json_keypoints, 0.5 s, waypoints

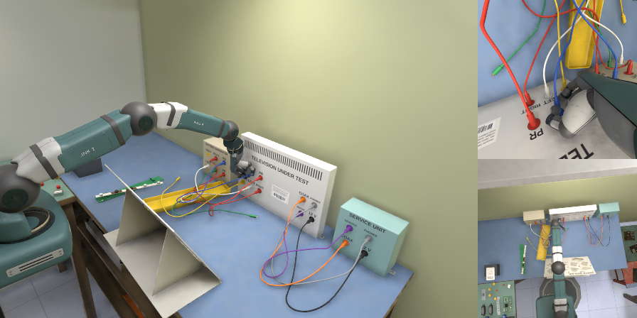R 827 -48 122, 62 -53 -58, -10 69 -72, 0, tips 20 36 105, 19 55 107, 7 45 63. Base. Camera 17 -795 720, 63 65 -43, 73 -68 5
{"arm": {"points": [752.8, 14.7, 192.3, 827.9, -55.2, 129.3, 825.9, -41.5, 114.9], "thumb": [20.3, 36.4, 105.2], "index": [18.9, 55.1, 107.0], "middle": [6.7, 44.7, 62.8]}, "base": [0.0, 0.0, 0.000]}

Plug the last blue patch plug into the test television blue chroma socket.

{"arm": {"points": [763.2, 15.0, 195.8, 838.8, -55.1, 133.5, 837.0, -41.3, 119.1], "thumb": [20.5, 52.2, 96.6], "index": [22.3, 39.9, 97.4], "middle": [6.7, 43.9, 63.3]}, "base": [0.2, 0.0, 0.000]}
